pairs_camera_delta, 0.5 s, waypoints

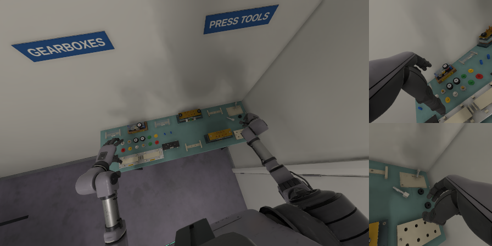R 429 -3 894, -1 37 93, 43 -84 33, 36, tips 15 23 124, 23 73 125, 5 74 125, -11 40 66, -27 38 60. L -354 154 693, 1 14 99, 10 98 -14, 96, tips 15 12 123, 26 -105 124, 5 -106 125, -16 -106 122, -40 -102 103. Base. Camera 933, 0 -36 -93

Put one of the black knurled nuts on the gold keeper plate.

R: position x=+48 y=-7 z=+69 rotation rx=+0.3 ry=+8.1 rz=+19.7 grip=-1 thumb thumb_x=-1 thumb_y=-1 thumb_z=+0 index index_x=+0 index_y=+0 index_z=+0 middle middle_x=+0 middle_y=-2 middle_z=+1 ring ring_x=+0 ring_y=-1 ring_z=+0 little little_x=+0 little_y=+0 little_z=+0 | L: position x=+0 y=+0 z=+0 | base forward=+0 left=+0 turn_left=+0.0
